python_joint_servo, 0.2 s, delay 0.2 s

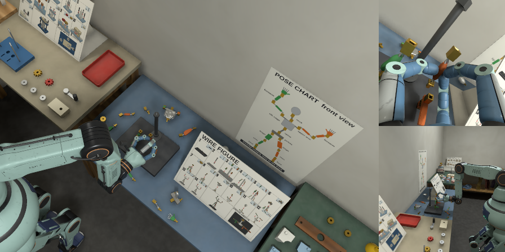R joints 37 77 102 149 97 -98, 515 -277 792, 99 -10 0, -10 -98 16, 7, tips 0 -15 131, 7 8 130, -7 7 131. Torso joints 285. Base. Camera 17 -648 2192, 41 18 -89, 56 -82 9
arm.servo_j([0.651, 1.350, 1.786, 2.595, 1.691, -1.719])
arm.gripper.move(0.007)
arm.move_thumb(0.000, -0.015, 0.131)
arm.move_index(0.007, 0.008, 0.130)
arm.move_middle(-0.007, 0.007, 0.131)
torso.move(0.285)
base.move(0.000, 0.000, 0.000)

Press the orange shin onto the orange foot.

arm.servo_j([0.688, 1.360, 1.762, 2.569, 1.666, -1.710])
arm.gripper.move(0.000)
arm.move_thumb(0.000, -0.007, 0.127)
arm.move_index(0.000, 0.000, 0.123)
arm.move_middle(0.000, 0.000, 0.124)
